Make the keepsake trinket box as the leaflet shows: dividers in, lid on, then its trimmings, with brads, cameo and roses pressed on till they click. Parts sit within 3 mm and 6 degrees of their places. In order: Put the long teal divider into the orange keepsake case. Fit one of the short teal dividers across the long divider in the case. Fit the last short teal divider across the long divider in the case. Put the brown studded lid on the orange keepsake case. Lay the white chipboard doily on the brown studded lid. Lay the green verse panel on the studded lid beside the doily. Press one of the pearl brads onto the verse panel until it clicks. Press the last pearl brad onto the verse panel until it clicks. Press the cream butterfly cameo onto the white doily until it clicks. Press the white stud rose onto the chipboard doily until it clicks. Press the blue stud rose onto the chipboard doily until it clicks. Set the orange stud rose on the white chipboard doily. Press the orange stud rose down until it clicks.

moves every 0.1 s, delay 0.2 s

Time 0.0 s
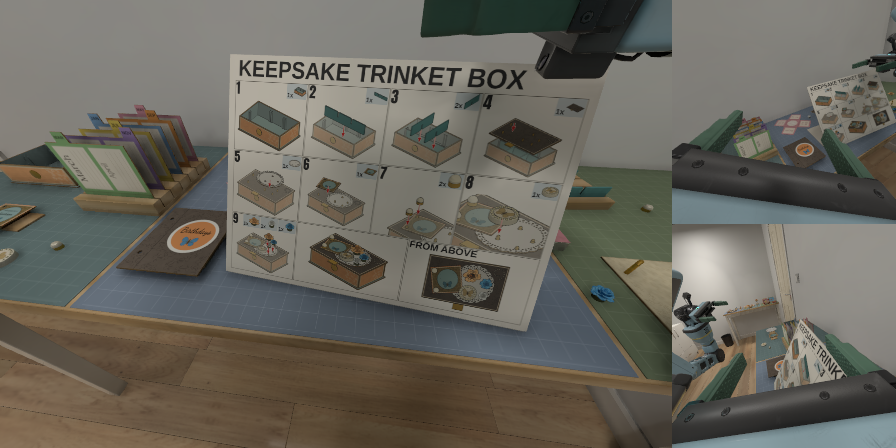C542 R518499310405507532531495595110e613556271 L395496273551507586578539451110e360569229 E502541

hold
R500498500 L500498500
R500494499e499495499 L500494499e500495498
R500489498e499490498 L500489498e500490496
R500484498e499485497 L500485498e500486495
R500481500e498481497 L500481499e500482495
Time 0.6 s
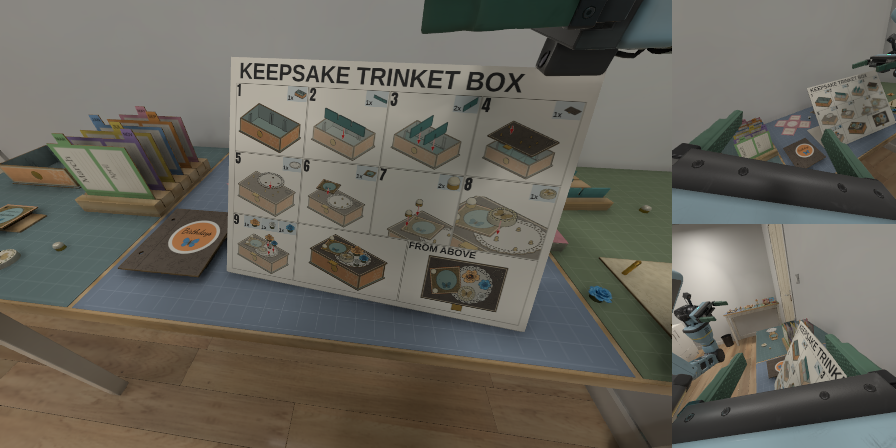C542 R518499310405507532531495595110e613557272 L395496273551507586578539451110e360570229 E502541

R500476500501500500500e498477497 L500476500e499477494
R500473500e497474498 L500473500501500500500e498474493
R500476500e498477498 L500476500e499477495
R500480500e498479497 L500480500e500480496
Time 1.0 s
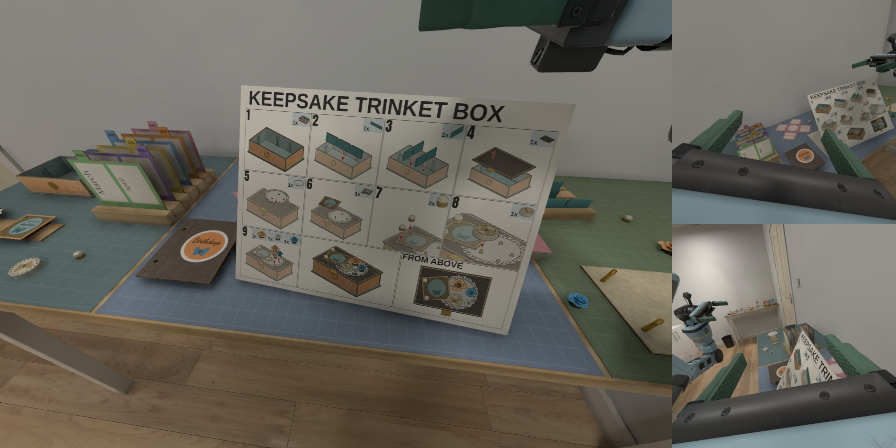C542 R518498312405507532531494595110e612557273 L395496276551506586578539451110e360570229 E502541

R500481501e499480497 L500481501e500480497
R500481500e499481497 L500481500e500481497
R500481500e499480498 L500480500e500480497
R500480500e499480498 L500481500e500480497
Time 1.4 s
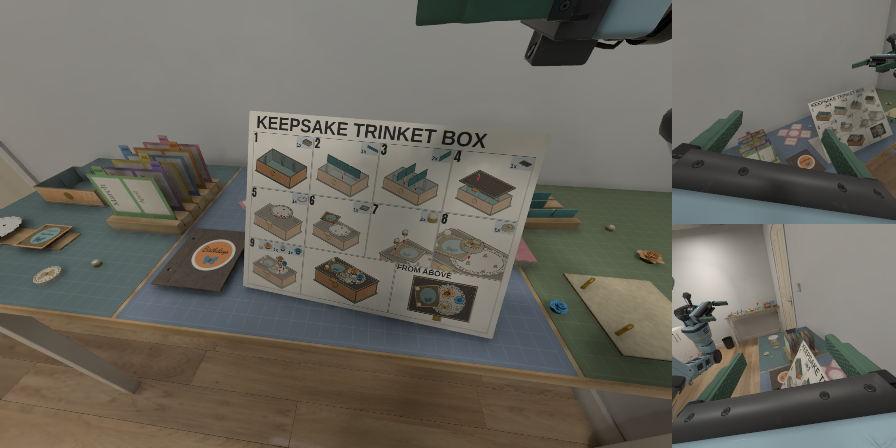C542 R518498315405507532531494595110e612557275 L395495278551506586578540451110e360569230 E502541

R500481500e499481498 L500482500e500481498
R500482500e499482498 L499482500e500481498
R500482500e499482498 L500481500e500481497
R500480500e499480498 L500480500e500479497
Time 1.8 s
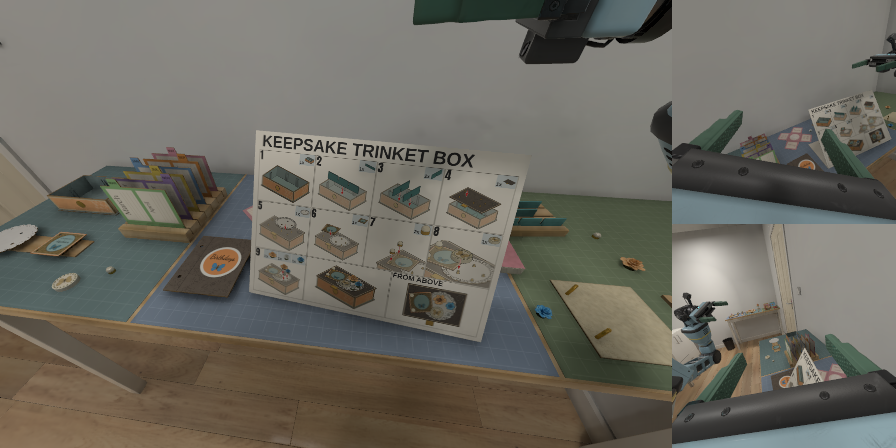C542 R518498317405507532531494595110e611556276 L395495280551506586578540451110e359569231 E502541

R500478500e499478498 L500479500e499478497
R500480500e499479498 L500480500e500480498
R500481500e499480497 L500481500e500480498
R500480500e499479497 L500480500e500480498
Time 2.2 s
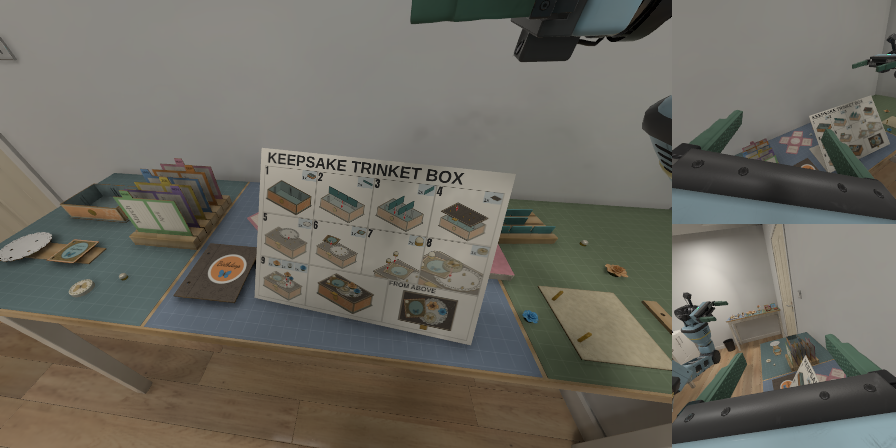C542 R518498319405507532531494595110e611556278 L395495283551506586578540451110e359569232 E502541

R500479500e499478497 L500479500e500479498
R500479500e499478497 L500479500e500479498
R500479500e499479497 L500479500e500479497
R500481500e499479496 L500480500e501480497
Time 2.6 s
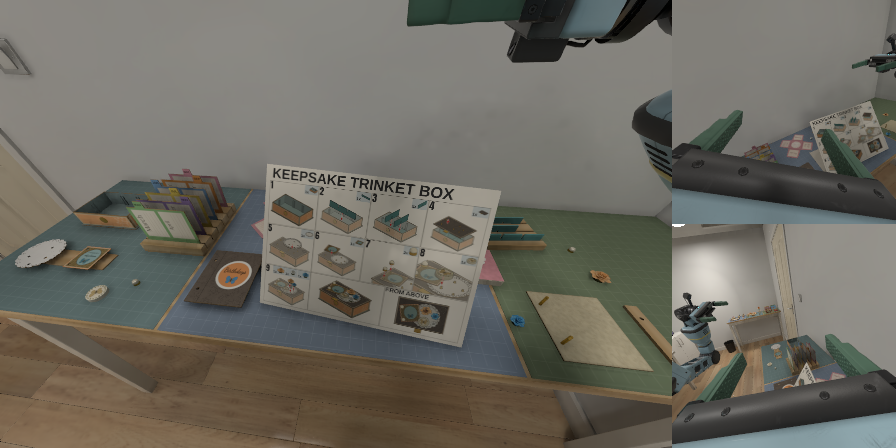C542 R518498322405507532531494595110e611557280 L396496286551506586578540451110e359570234 E502541

R500482501e500479494 L500481500e502481498
R501485501e500481493 L500485501e503484498
R501490501e500486494 L500490502499500500500e503488498
R500496502499500500500e500492496 L500495502e502493498
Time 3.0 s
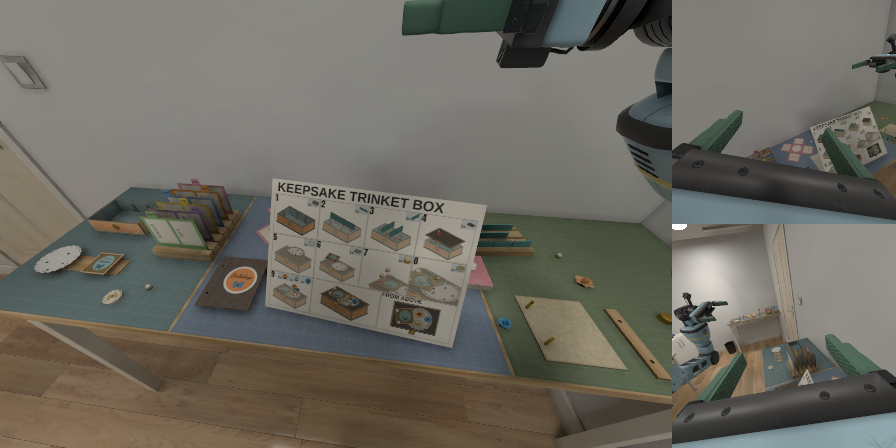C542 R518500326405507532531494595110e610558282 L396497289551506586578540451110e360571237 E502541

R500500502 L500499501
R500500501
L500499500
hold
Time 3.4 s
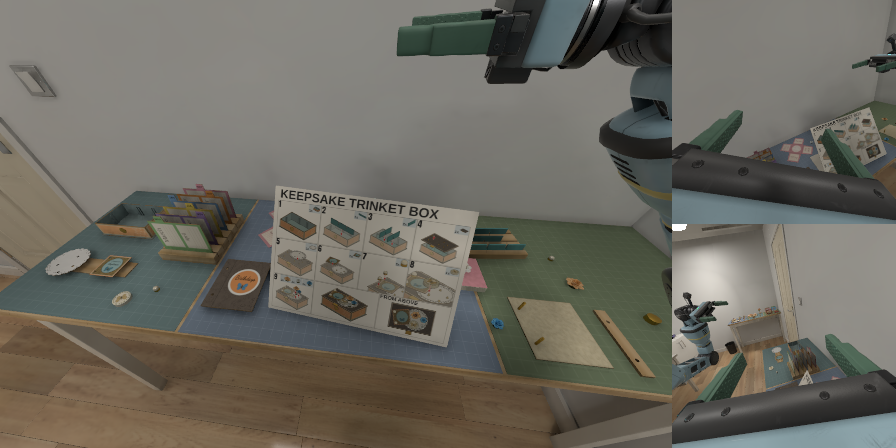C542 R519504329405507531531495595110e610559282 L396501293551507586578539451110e361573238 E502541

hold
R500507500498500500494
R500514500497500501478
R500516500497500501500
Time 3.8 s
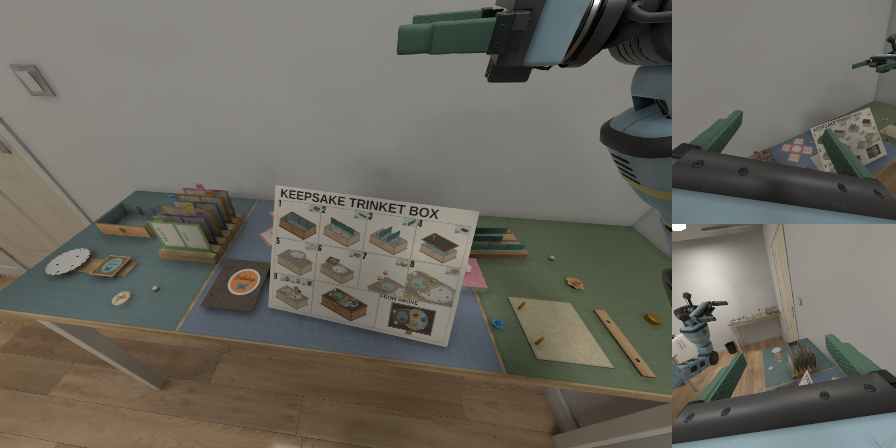C542 R519504329405507532531495595110e610559282 L396500293551506586578539451110e361573238 E502541

R500513499498500501471
R500509499
R500505500499500500465
R500503500
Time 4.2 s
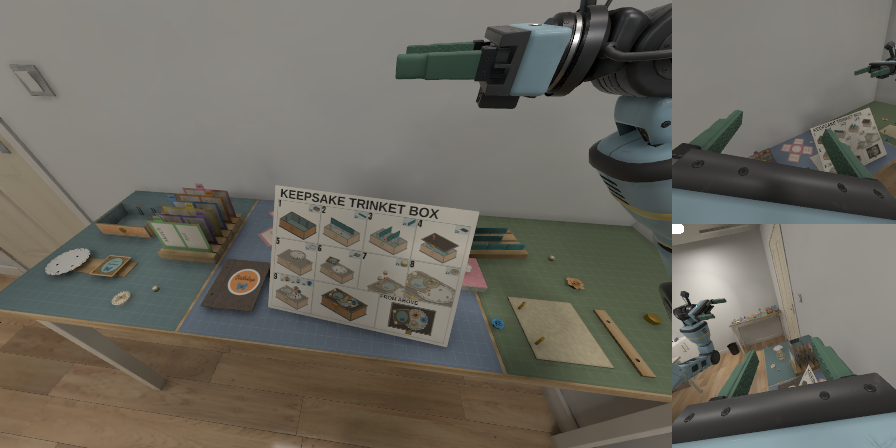C542 R519511329405507531531500595067e612563280 L396500293551506586578539451110e361573238 E502541

R500504500500500500475
R500509500
R500515500500500500495
R500519500
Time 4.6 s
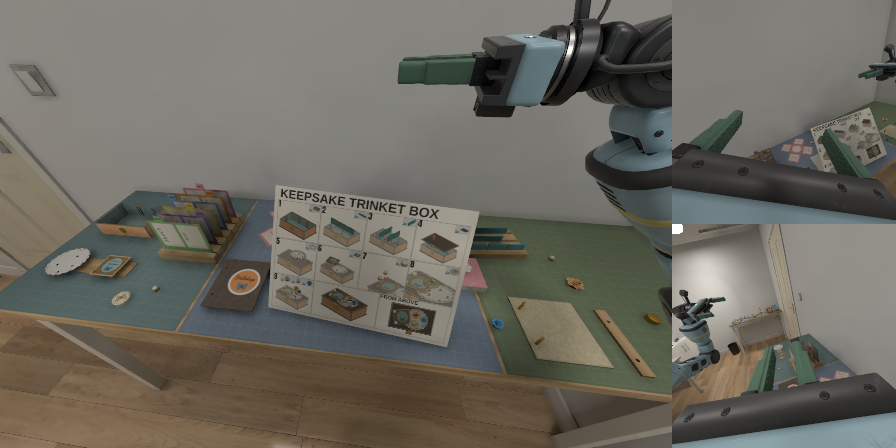C542 R519513329405507531531500595023e612565279 L396500293551506586578539451110e361573238 E502541

R500519499
R500513499
hold
hold
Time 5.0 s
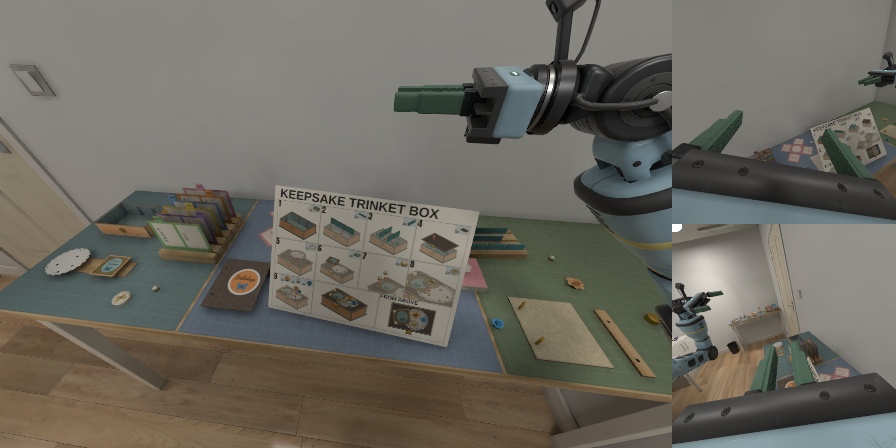C542 R519521329405507531531500595020e613570277 L396500293551506586578539451110e361573238 E502541

hold
B500499501
B500495503
B500490505
B500484508
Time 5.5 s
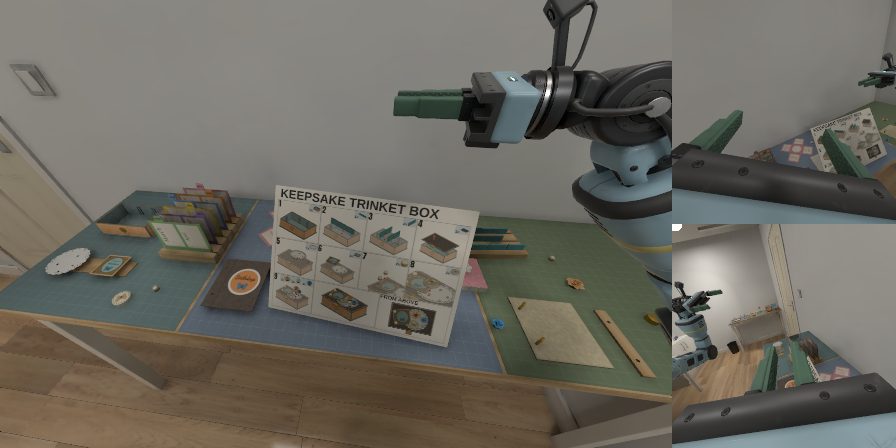C542 R519521329405508531531500595020e614570276 L396500292551506586578539451110e361573238 E502541

B500479511
B501475514
B501471515
B501468517
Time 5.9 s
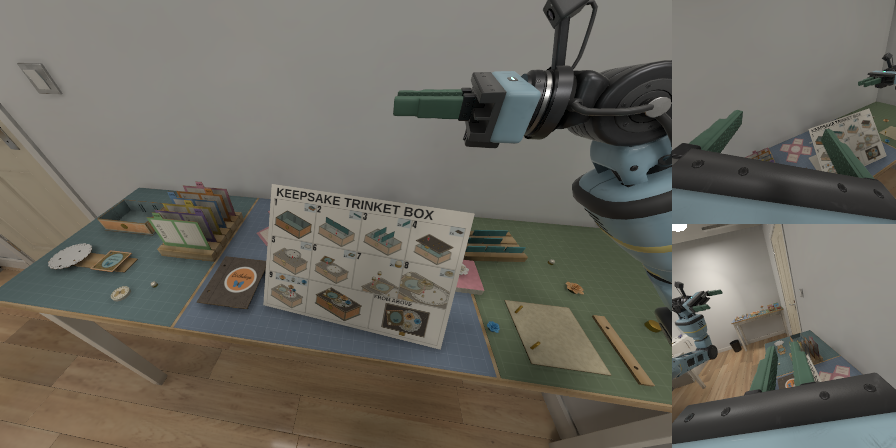C542 R519521329405508531531500595020e613570276 L396500292551506586578539451110e360573239 E502541

B501466518
B501465519
B500464519
B500464519
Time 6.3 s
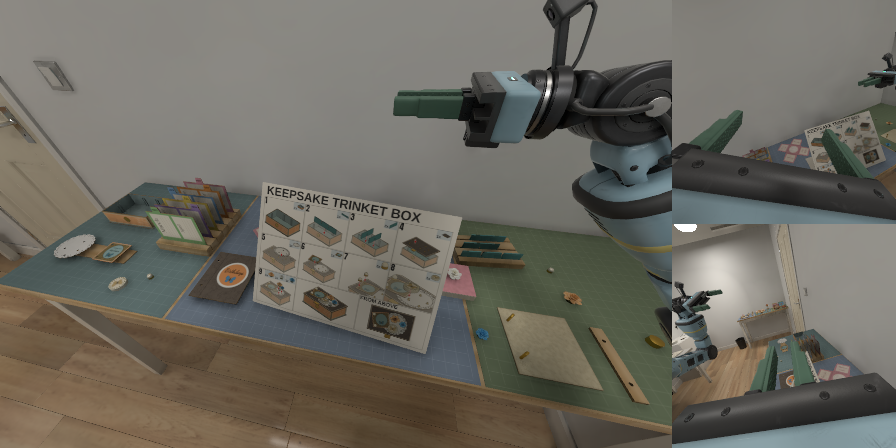C542 R519521329405508531531500595020e612570276 L396500292551506586578539451110e359573239 E502541

B501465519
B501467518
B501470516
B501474514
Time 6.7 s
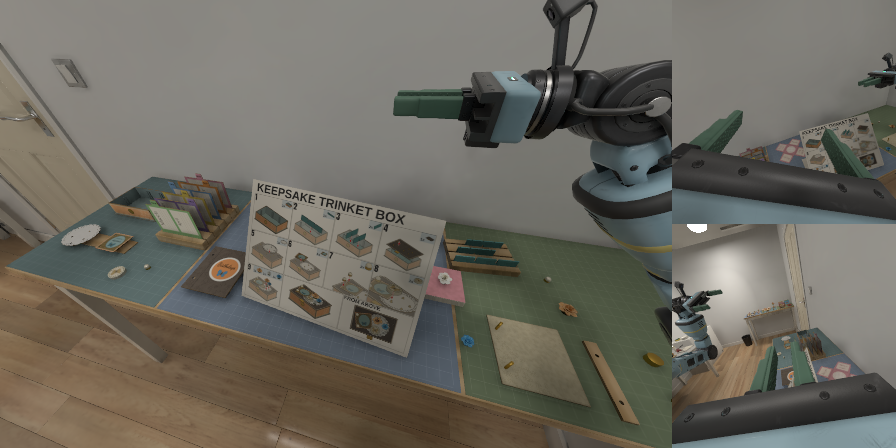C542 R519521329405507531531500595020e612570276 L396500292551506586578539451110e359573240 E502541

B501478512
B500482510
B500487507
B500492504
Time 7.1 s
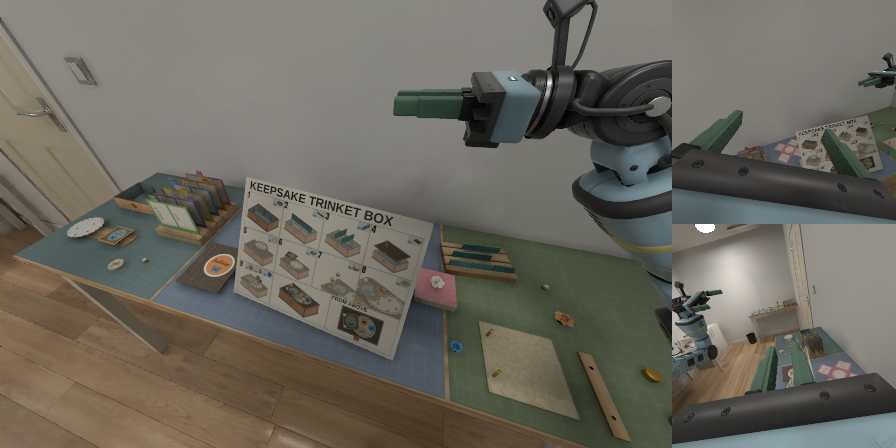C542 R519521329405507531531500595020e613570276 L396500292551506586578539451110e360573239 E502541

hold
hold
R512501504499499496500
R527502508497499491500
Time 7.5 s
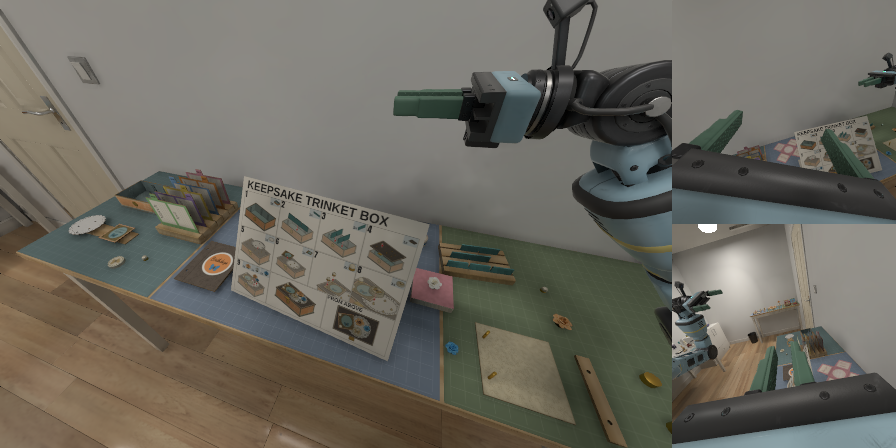C542 R519521329405507531531500595020e613570276 L396500292551506586578539451110e361573238 E502541

R540503511496498488500
R545505513495498485500
R549505514495498483500
R551505514495497483500
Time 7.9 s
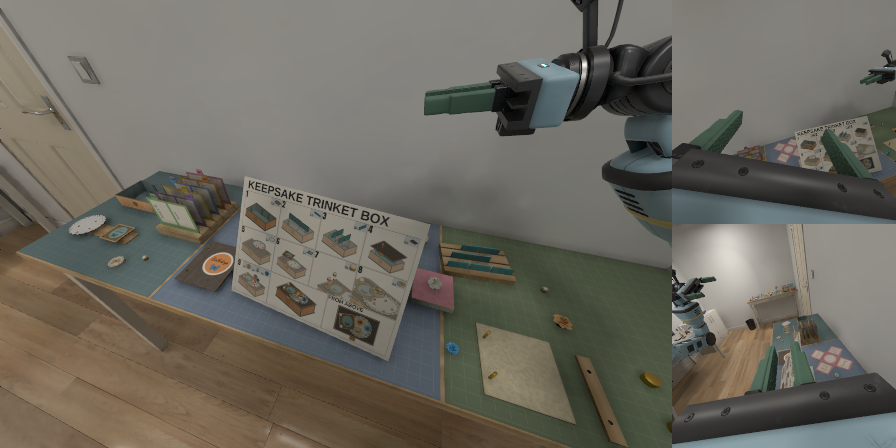C542 R531522333407522528529500596020e617566275 L396500292551506586578539451110e361573238 E502541

R552508514495497483500
R550512513495497484500
R545521512496498485500
R539530510497499487500
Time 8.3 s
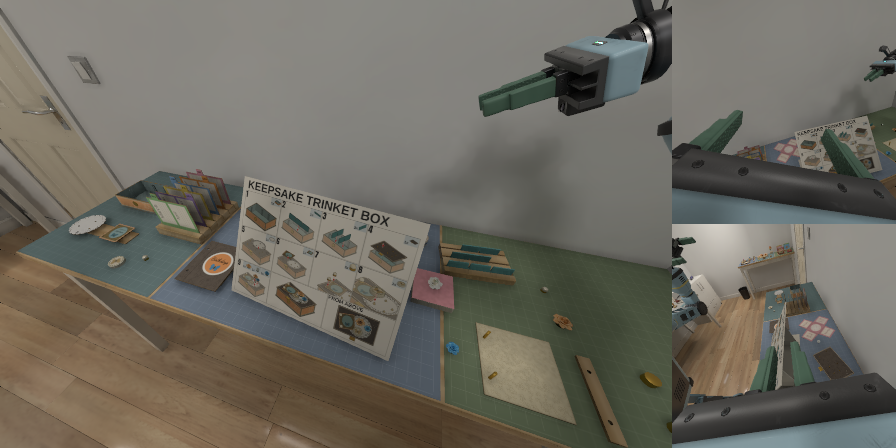C542 R554525339414546522525500597020e620555275 L396500292551506586578539451110e361573238 E502541

R531540508497499489500
R525546507498499491500
R522551506498499493500
R520551505499499494500
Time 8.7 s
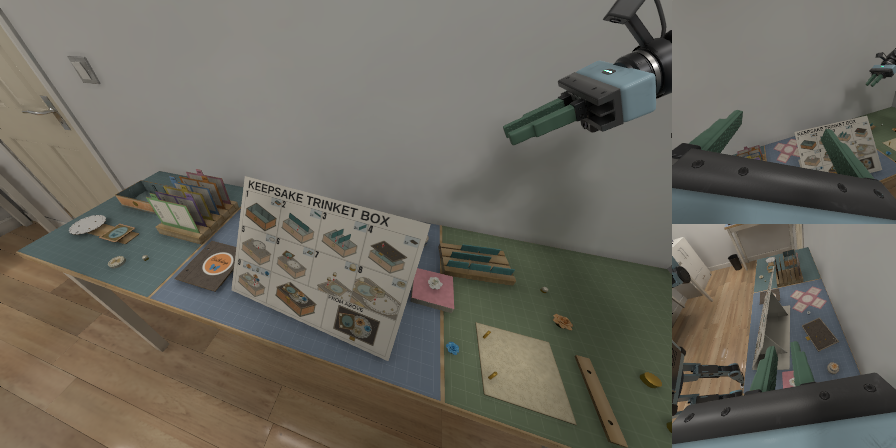C542 R569539343423562518523500597020e622552274 L396500292551506586578539451110e361573238 E502541

R519552504499499493500
R519552504499499493500
R519552504498500494500
R519552505498500494500
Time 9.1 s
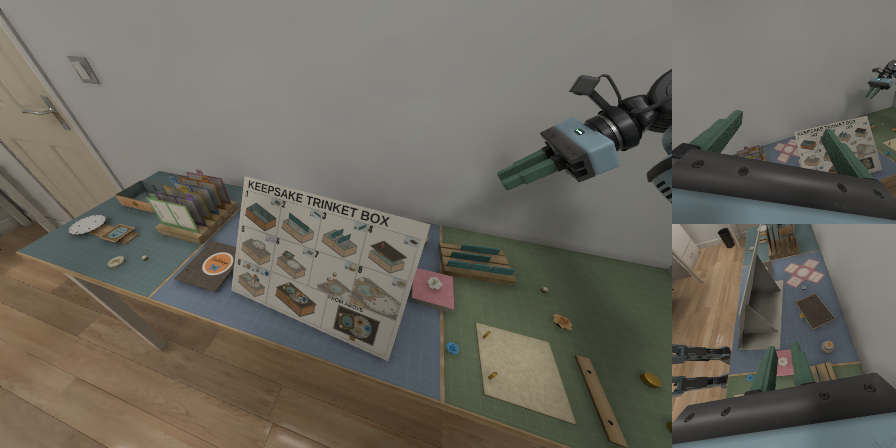C542 R578561345429569515521500598020e624559270 L396500292551506586578539451110e361573238 E502541

R520552505499499493500
R520551504499499493500
R519551504499499494500
R519551504499499494500
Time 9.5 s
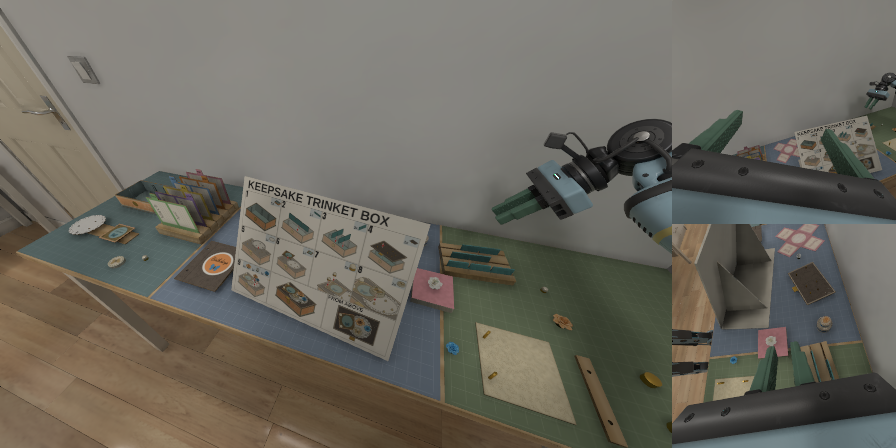C542 R587584348436576513520500598020e625565267 L396500292551506586578539451110e361573238 E502541

R519550504499499494500
R517547504499500494500
R515540504499500495500
R512530503499500496500
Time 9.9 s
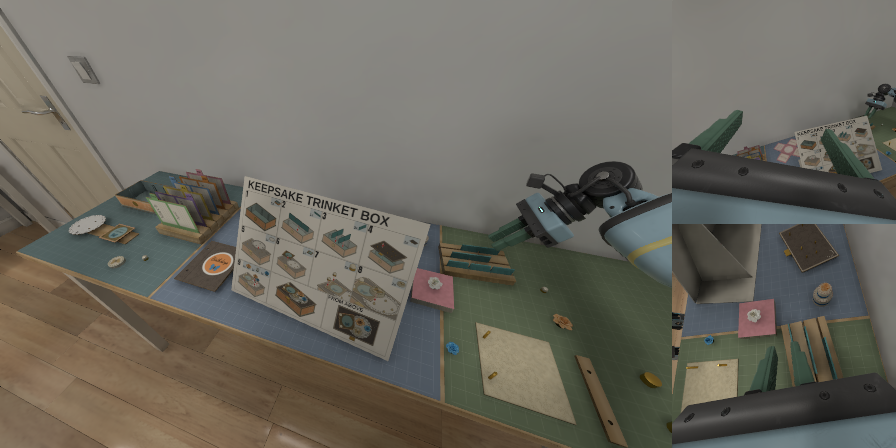C542 R595606350442581511519500598020e623570267 L396500292551506586578539451110e361573238 E502541

R506516502499500497500
R502506500
hold
hold
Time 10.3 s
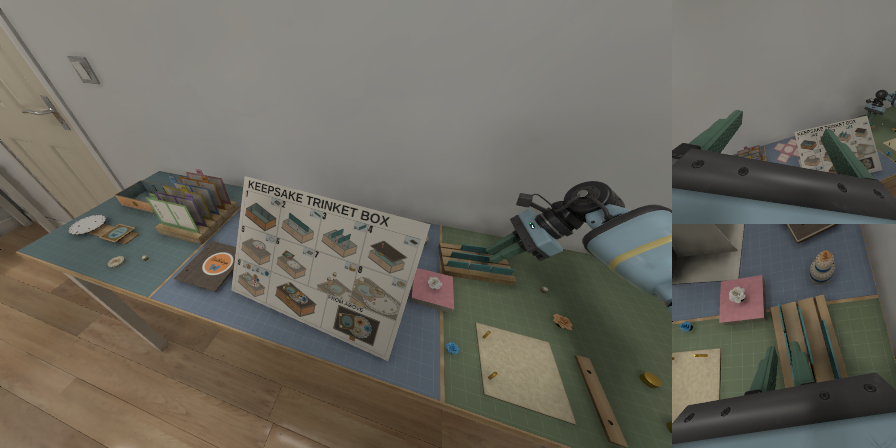C542 R599617351447584509518501598020e621573268 L396500292551506586578539451110e361573238 E502541

R497506501
R494513502501500501500
R491517503
R491518503
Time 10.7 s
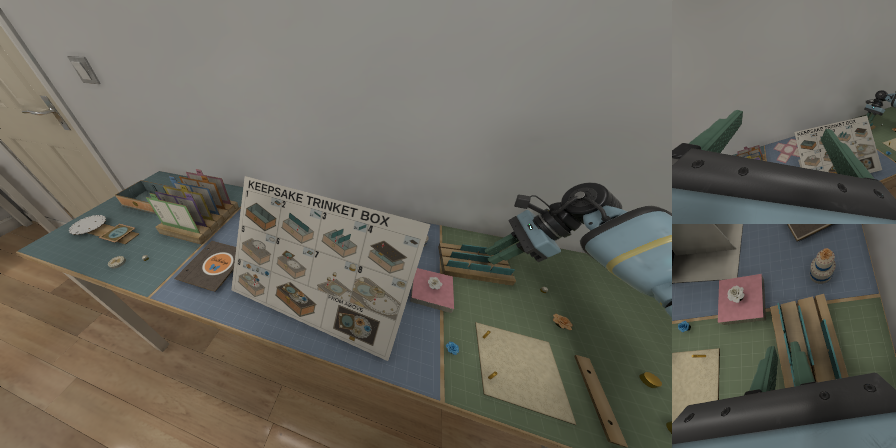C542 R598619351447584510518500598020e620573269 L396500292551506586578539451110e361573238 E502541

R493517502
R495515501
R497510501
R499506500
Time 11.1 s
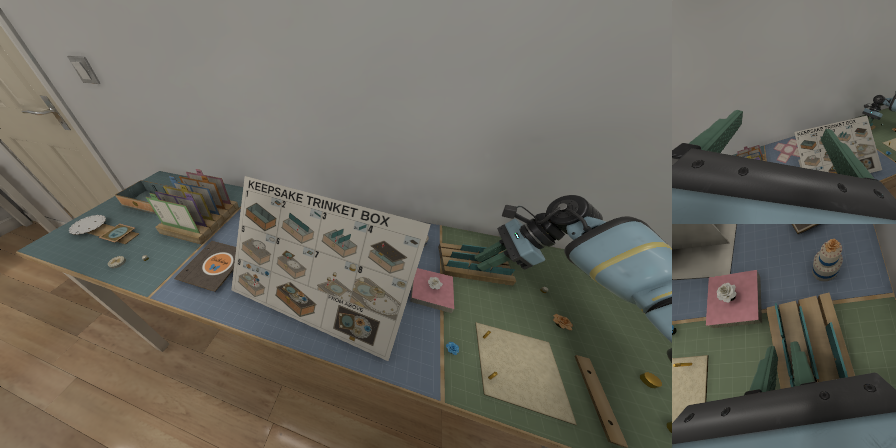C542 R595626352446584510519500598020e618576269 L396500292551506586578539451110e361573238 E502541

R500502500
R500501500
hold
hold
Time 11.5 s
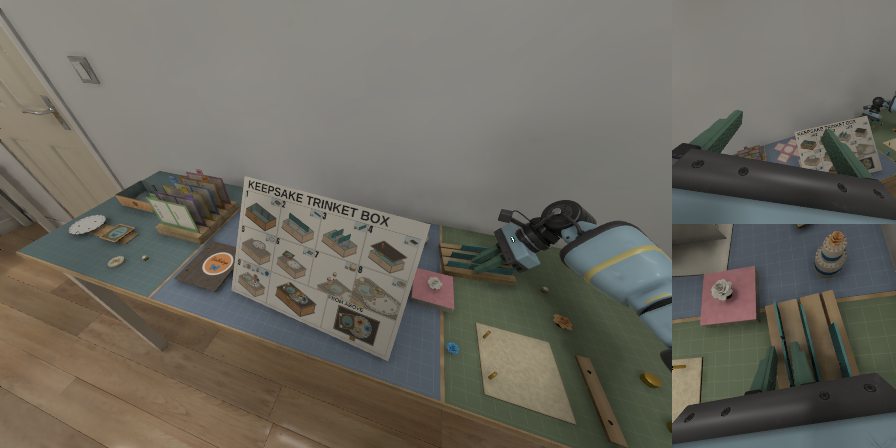C542 R594629352446584510519500598020e617578270 L396500292551506586578539451110e361573238 E502541

R500500500500500500480
hold
hold
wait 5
R500499500
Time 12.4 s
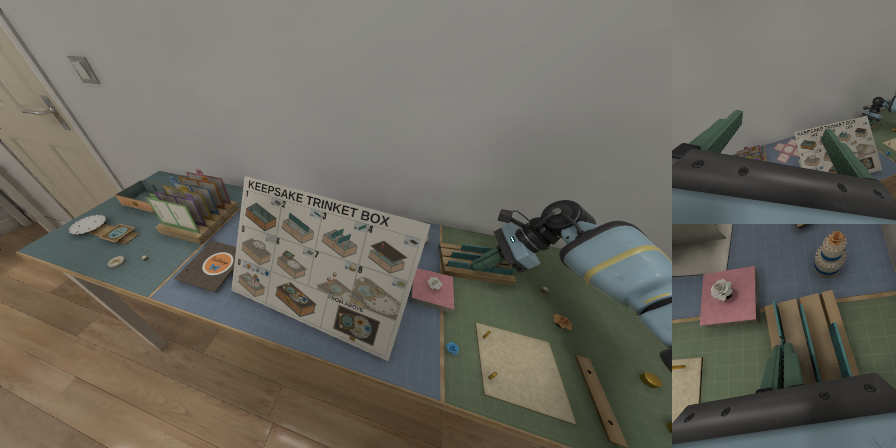C542 R594629352446584510519500598002e617578270 L396500292551506586578539451110e361573238 E502541

R500495500
R500490500
R500485500
R500483500
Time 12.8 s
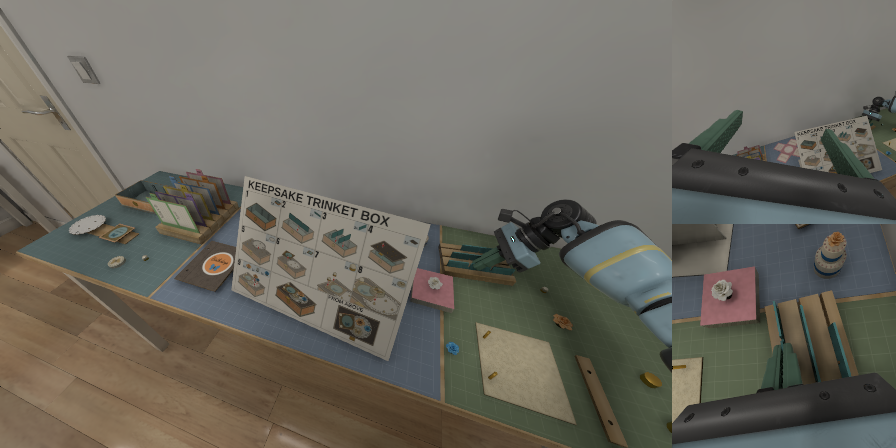C542 R594628352446584510518500598002e617577270 L396500292551506586578539451110e361573238 E502541

R500482500
R500485500
R500491500
R500497500
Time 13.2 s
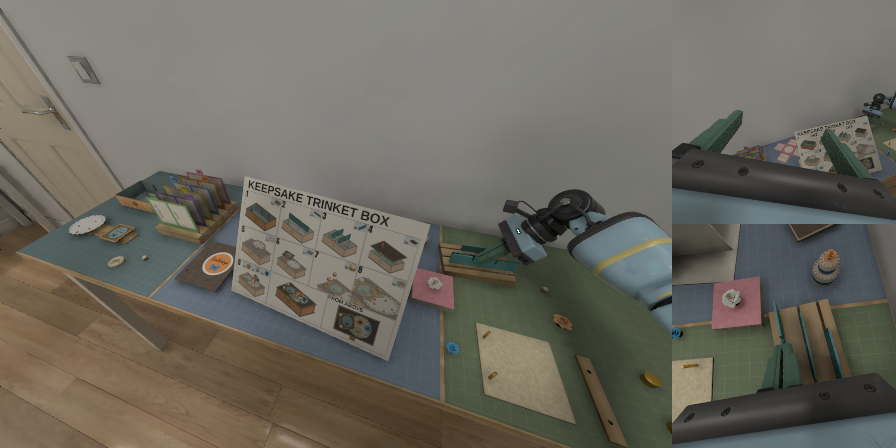C542 R594621352446584510519500598002e619575269 L396500292551506586578539451110e361573238 E502541

hold
R500500500
R499498500
R495489502500501500500
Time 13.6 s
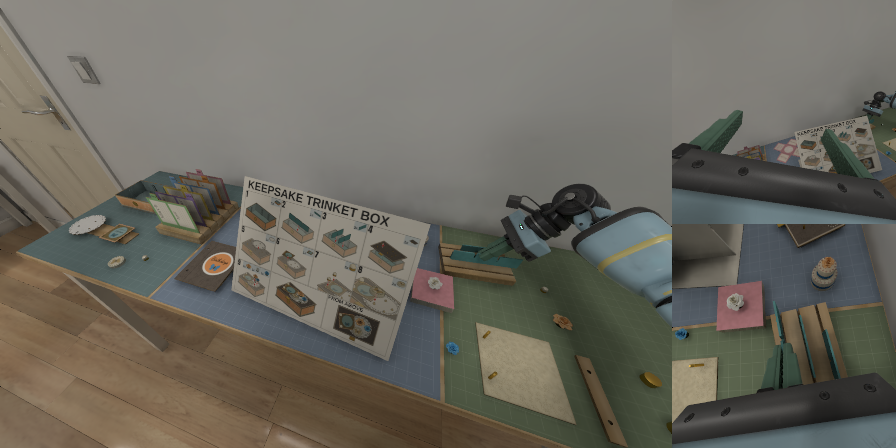C542 R594619352446584510519500598002e619574269 L396500292551506586578539451110e361573238 E502541

R491478504500503500500
R487467506500505500500
R484461508500506500500
R482457508500507500500
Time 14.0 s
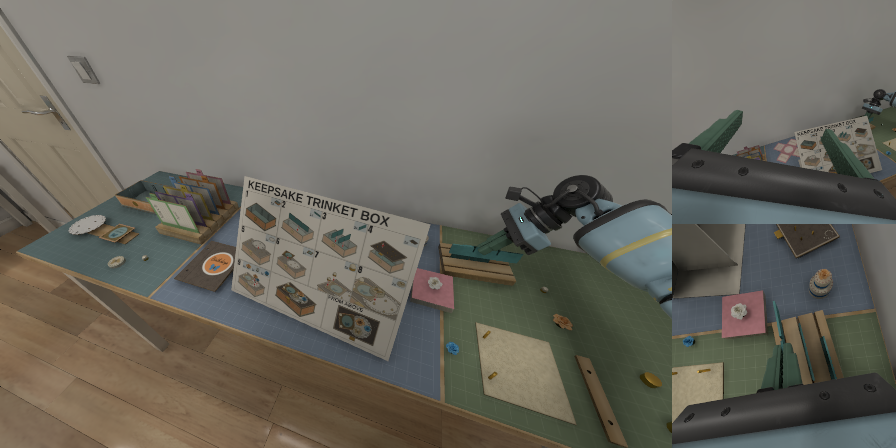C542 R591612353447584512522500598002e620573269 L396500292551506586578539451110e361573238 E502541

R481456508500507500500
R482455508500507500500
R481455509500507501500
R480455509500507501500
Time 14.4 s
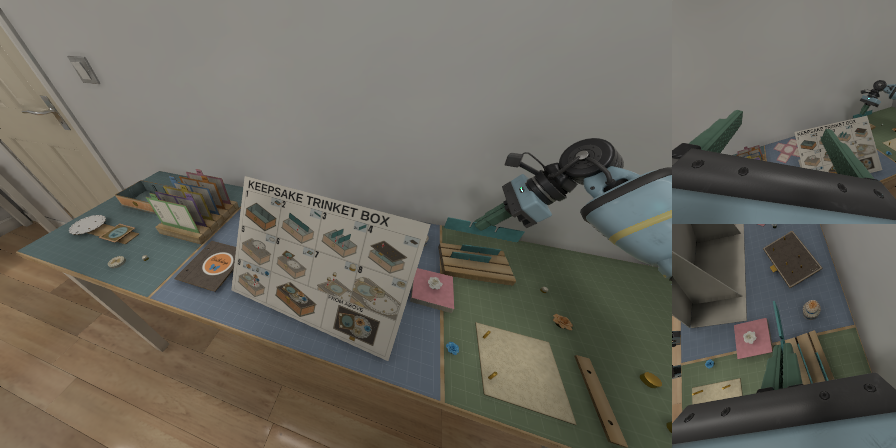C542 R584593356448584517532500595002e620567272 L396500292551506586578539451110e361573238 E502541

R479457509500507500500
R475463511501509500500
R471471514500511500500
R465480516500513500500
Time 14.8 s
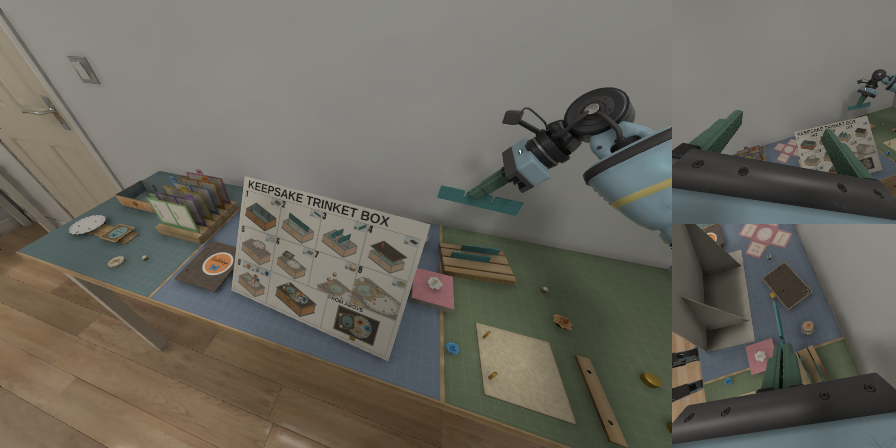C542 R575574360450584523542500591002e617559277 L396500292551506586578539451110e361573238 E502541

R460488518500514500500
R459495518500515500500
R460498517501515500500
R465500515501513500500
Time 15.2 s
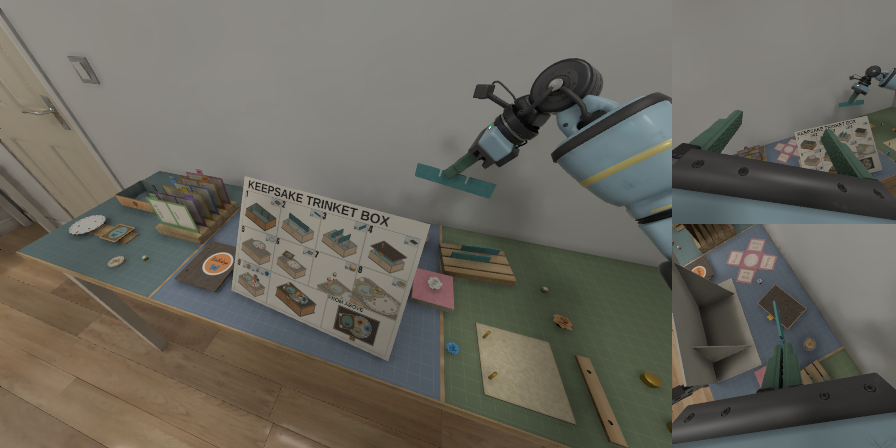C542 R559567367456584532559500581002e609555284 L396500292551506586578539451110e361573238 E502541

R473500512500510500500
R485500506500506500500
hold
R501500500
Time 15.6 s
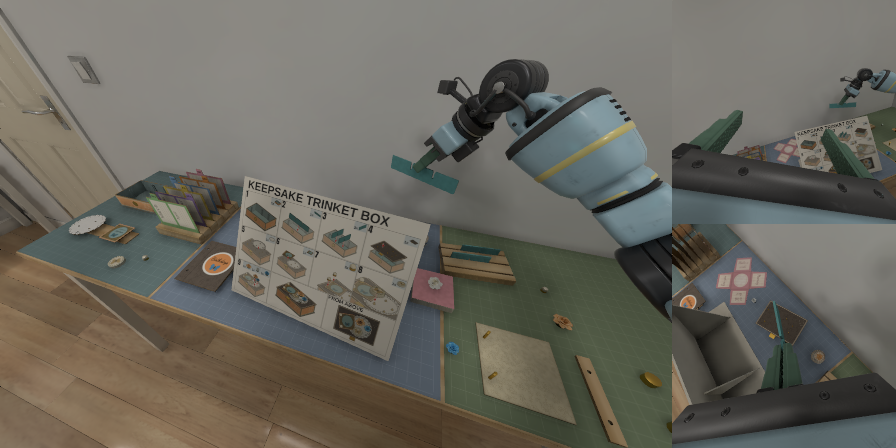C542 R545567373463584539572500569002e600553289 L396500292551506586578539451110e361573238 E502541

hold
hold
Re504492499
Re508485497
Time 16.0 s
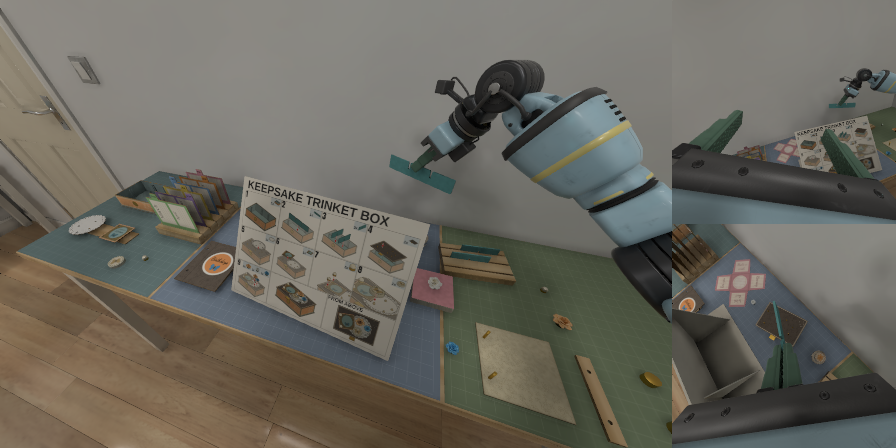C542 R545567373463584540573500568002e599553289 L396500292551506586578539451110e361573238 E502541

Re508482497
Re507482497
Re507479497
Re507480495
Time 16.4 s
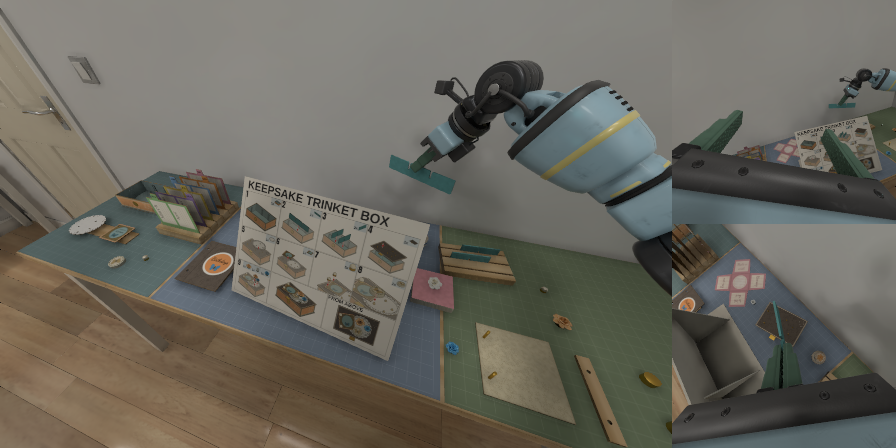C542 R545567373463584540573500568002e601548289 L396500293551506586578539451110e361573238 E502541

R500499500e504481497
Re503481496
R500500500e502480496
Re501479496
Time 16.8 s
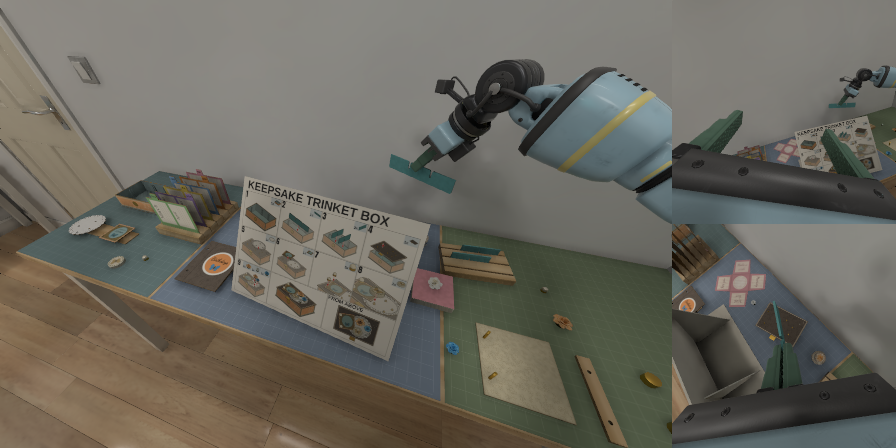C542 R545567373463584540573500568002e604539287 L396500292551506586578539451110e361573238 E502541

Re499482498
Re499480496
Re498482497
R500499500e498485497
